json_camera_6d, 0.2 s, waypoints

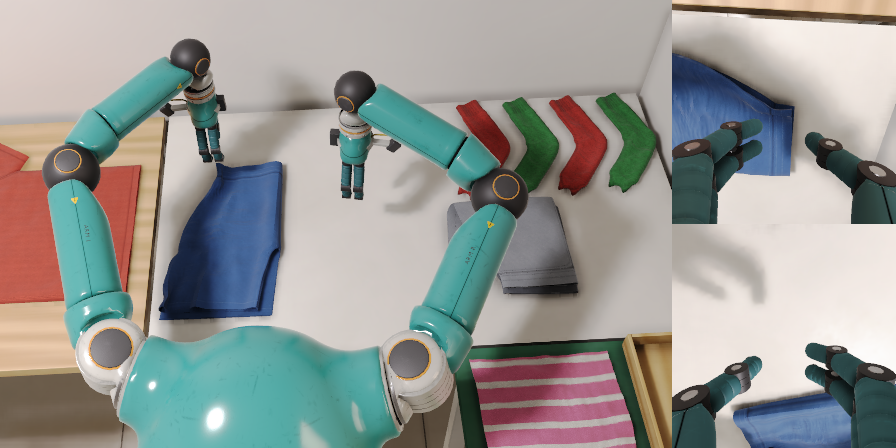R 38 -83 1619, 2 60 80, -14 79 -59, 41, tips 0 -30 146, 12 28 147, -12 28 146. L -245 -161 1713, 7 58 81, -4 -81 59, 40, tips 0 29 146, 12 -29 147, -12 -29 147. Base. Camera 1377, -2 -60 -80
{"right": {"position": [0.038, -0.083, 1.619], "rotation": [0.989, 0.101, -0.105, -0.144, 0.794, -0.590], "gripper": 0.041, "thumb": [0.000, -0.030, 0.146], "index": [0.012, 0.028, 0.147], "middle": [-0.012, 0.028, 0.146]}, "left": {"position": [-0.245, -0.161, 1.713], "rotation": [-0.997, 0.075, 0.035, -0.040, -0.808, 0.588], "gripper": 0.040, "thumb": [0.000, 0.029, 0.146], "index": [0.012, -0.029, 0.147], "middle": [-0.012, -0.029, 0.147]}, "base": [0.000, 0.000, 0.000]}

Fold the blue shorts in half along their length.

{"right": {"position": [0.038, -0.083, 1.619], "rotation": [0.989, 0.102, -0.105, -0.144, 0.794, -0.590], "gripper": 0.041, "thumb": [0.000, -0.030, 0.145], "index": [0.012, 0.028, 0.146], "middle": [-0.012, 0.027, 0.146]}, "left": {"position": [-0.228, -0.161, 1.714], "rotation": [-0.997, 0.047, 0.056, -0.005, -0.809, 0.588], "gripper": 0.041, "thumb": [0.000, 0.029, 0.146], "index": [0.012, -0.028, 0.147], "middle": [-0.012, -0.028, 0.147]}, "base": [0.004, -0.004, 0.030]}
